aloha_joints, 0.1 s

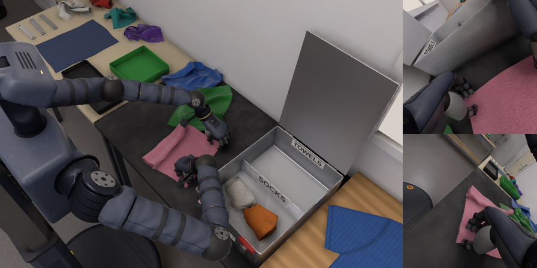R joints 49 51 -78 104 89 -49 -52, 414 -136 817, 1 0 -100, -2 100 0, 23, tips 15 27 124, 21 65 125, 4 65 125, -13 66 122, -28 67 110. L joints 64 -3 -81 38 94 -48 -49, 610 -102 817, 0 0 -100, -22 97 0, 24, tips 15 -27 124, 21 -66 125, 4 -66 125, -12 -65 122, -28 -67 110. Torso joints 737. Base. Camera -37 -738 2062, 41 46 -79, 73 -68 -1
[1.113, -0.052, -1.407, 0.659, 1.633, -0.831, -0.864, 0.24, 0.015, -0.027, 0.124, 0.021, -0.066, 0.125, 0.004, -0.066, 0.125, -0.012, -0.065, 0.122, -0.028, -0.067, 0.110, 0.851, 0.897, -1.362, 1.815, 1.555, -0.850, -0.899, 0.24, 0.015, 0.027, 0.124, 0.021, 0.065, 0.125, 0.004, 0.065, 0.125, -0.013, 0.066, 0.122, -0.028, 0.067, 0.110, 0.737, 0.000, 0.000, 0.000]

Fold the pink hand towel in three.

[1.110, -0.042, -1.407, 0.667, 1.631, -0.833, -0.862, 0.17, 0.015, -0.031, 0.124, 0.021, -0.062, 0.125, 0.004, -0.062, 0.125, -0.012, -0.060, 0.122, -0.028, -0.061, 0.110, 0.849, 0.888, -1.366, 1.811, 1.545, -0.849, -0.889, 0.15, 0.015, 0.031, 0.124, 0.021, 0.060, 0.125, 0.004, 0.060, 0.125, -0.013, 0.060, 0.122, -0.028, 0.061, 0.110, 0.737, 0.000, 0.000, 0.000]
